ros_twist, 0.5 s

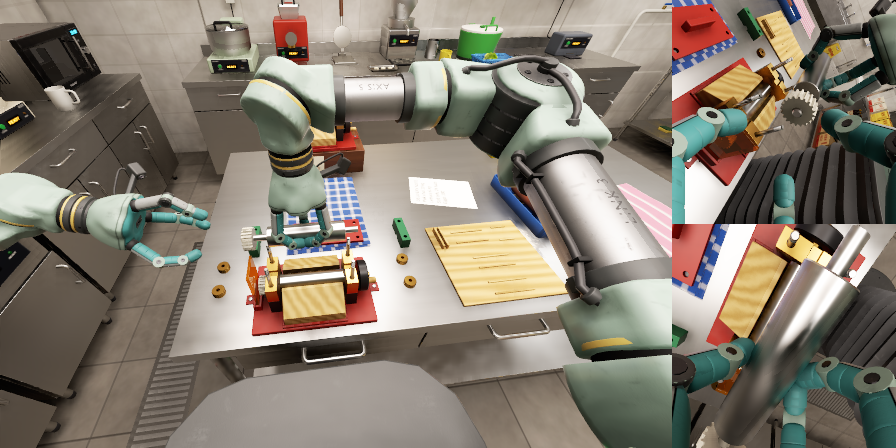R 440 8 210, 0 -3 -100, -100 1 0, 26, tips 0 -32 147, 6 14 140, -6 14 140. L 462 196 225, 0 -94 -35, -1 -35 94, 63, tips 0 40 147, 35 -20 146, -34 -20 146. Base. Head -7 45. Camera 108 -7 569, 70 -9 -71, -12 -99 0

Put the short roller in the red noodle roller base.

right_twist: {linear: {x: -0.004, y: -0.003, z: -0.094}, angular: {x: -0.02, y: 0.00, z: 0.00}}
right_gripper: {position: 0.011}
right_thumb: {thumb_x: 0.000, thumb_y: 0.000, thumb_z: 0.000}
right_index: {index_x: 0.000, index_y: 0.000, index_z: 0.000}
right_middle: {middle_x: 0.000, middle_y: 0.000, middle_z: 0.000}
left_twist: {linear: {x: 0.102, y: -0.024, z: -0.086}, angular: {x: 0.72, y: 0.01, z: 0.01}}
left_gripper: {position: 0.064}
left_thumb: {thumb_x: 0.000, thumb_y: 0.000, thumb_z: 0.000}
left_index: {index_x: 0.000, index_y: 0.000, index_z: 0.000}
left_middle: {middle_x: 0.000, middle_y: 0.000, middle_z: 0.000}
cmd_vel: {linear: {x: 0.000, y: 0.000}, angular: {z: 0.000}}
head: {pan: 0.00, tilt: 0.00}
